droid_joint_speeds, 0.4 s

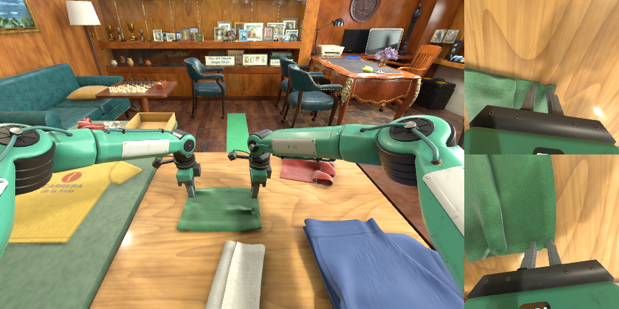R joints 101 12 -123 63 -63 66 -48, 729 -81 796, 0 6 -100, 100 0 0, 22. L joints 100 20 -120 66 112 -67 129, 734 146 796, 1 -7 -100, 100 0 1, 23. Torso joints 513. Base. Head 0 32. Camera 145 0 1325, 85 0 -53, 0 -100 0

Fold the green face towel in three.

[0.01, 0.01, 0.00, 0.05, -0.01, 0.00, 0.03, 0.91, 0.00, 0.01, 0.00, 0.04, 0.00, 0.00, 0.02, 0.91, 0.000, 0.000, 0.000, 0.000, 0.00, 0.00]
